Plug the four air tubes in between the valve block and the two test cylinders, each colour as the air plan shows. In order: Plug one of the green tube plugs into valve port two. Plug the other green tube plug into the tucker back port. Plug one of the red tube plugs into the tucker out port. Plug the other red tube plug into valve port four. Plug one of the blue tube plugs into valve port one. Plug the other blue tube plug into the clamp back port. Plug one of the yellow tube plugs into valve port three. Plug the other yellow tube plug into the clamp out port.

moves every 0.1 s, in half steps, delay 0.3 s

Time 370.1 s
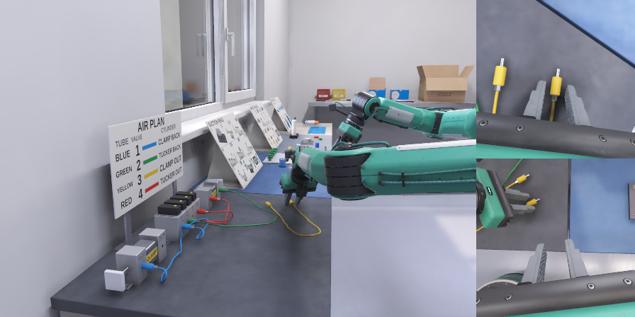C512 R581575571450587503506500600028e692549604 L547609557489582555598500520025e559551434

hold
L499494496
L497476495500498500500
L490452491500496500500
L474430476500486500500
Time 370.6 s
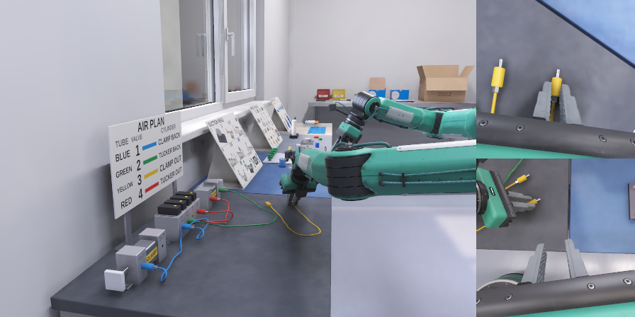C512 R581575571450587503506500600028e692549604 L547608557489583555598500521013e559551435

L455426460500474500500
L435450444500464500500
L421480432500460500500
L412496428500456500500
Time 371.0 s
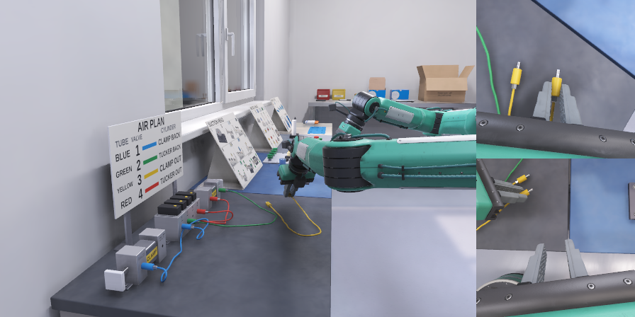C512 R581575571450587503506500600028e692549604 L541596553483583554595500531013e556544430

L412500428500452500500
L414500428499450502500e489486472
L418500429499450502500e492488477
L416500429500450500500e494494486
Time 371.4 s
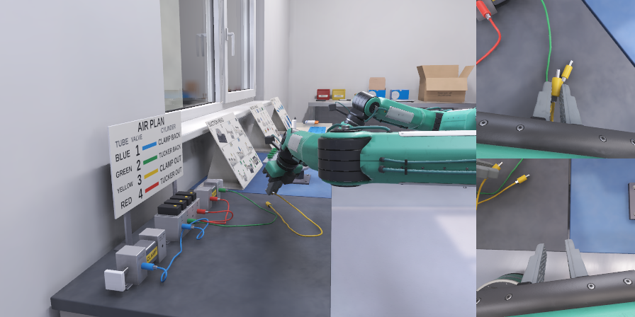C512 R581575571450587503506500600028e692549604 L523594538467583545580499560013e551540421

Re498496501 L414500428500452500500
L413500426499454502500
L415502426498456499500
L416514431498462499500
